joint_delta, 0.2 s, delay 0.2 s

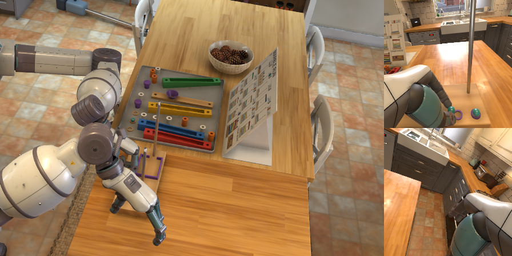R joints 142 66 -73 87 67 -98 43, 777 -553 288, 0 0 -100, 87 -50 0, 119, tips 21 -14 152, 30 130 154, 6 130 155. L joints 119 17 -74 111 48 -90 106, 704 -203 71, 7 -42 -91, -99 -17 0, 3, tips 22 -41 154, 24 -74 155, 9 -55 84. Torso joints 288. Base. Camera 816 -1385 1345, 6 75 -65, 99 3 12

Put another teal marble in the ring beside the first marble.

R499500500500500501500500t500500500 L491488483489481511510497t501495499i501505499m500500500 B500500500
